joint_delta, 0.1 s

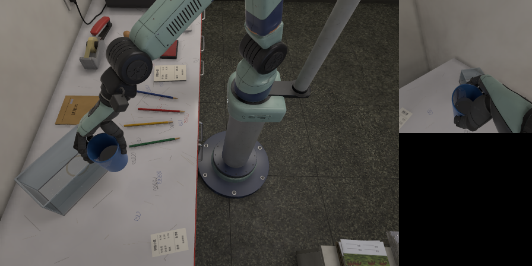R joints -31 15 8 101 6 22 26, 448 391 996, -12 38 -92, 96 27 -1, 63, tips 15 9 124, 22 86 126, 4 89 125, -13 85 122, -28 84 109. Camera 216 632 1529, 1 -49 -87, -100 -2 0

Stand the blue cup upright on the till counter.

R743531756562771451157485t501537492i498480498m500485498r500495499
